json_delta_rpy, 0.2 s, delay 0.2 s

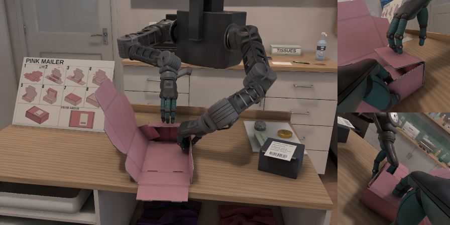R 545 220 92, 7 5 -100, 79 61 9, 73, tips 15 5 125, 21 91 125, 4 94 125, -12 90 122. L 591 347 34, -34 -24 -91, -39 92 -10, 0, tips 19 -43 122, 21 -56 125, 3 -52 124, -12 -49 121. Base. Camera 1467 998 547, -71 -61 -34, -65 76 0

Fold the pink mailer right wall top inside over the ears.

{"right": {"grip": 0.72, "middle": {"middle_x": 0.0, "middle_y": -1.2, "middle_z": 0.3}}}
